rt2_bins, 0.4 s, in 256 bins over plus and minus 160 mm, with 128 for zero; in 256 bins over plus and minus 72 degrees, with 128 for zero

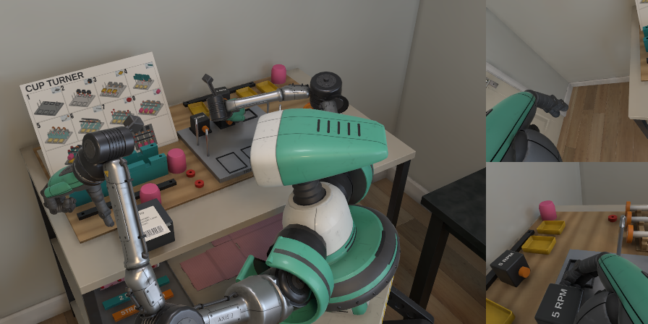R 550 -498 72, 56 -42 -72, -60 -80 0, 46, tips 15 14 124, 24 75 126, 7 75 125, -10 43 56, -22 41 51. L 458 347 368, 0 0 -100, -100 0 0, 96, tips 15 12 123, 24 -105 124, 6 -106 125, -10 -40 66, -21 -39 59. Base. Camera -115 932 1064, 31 -73 -61, -92 -38 -1

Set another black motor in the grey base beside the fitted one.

0 128 128 128 128 128 128 105 128 117 129 128 136 128 128 137 129 128 127 129 128 128 129 128 128 128 128 128 128 0 128 128 128 128 128 128 128 128 128 128 128 128 128 128 128 128 128 128
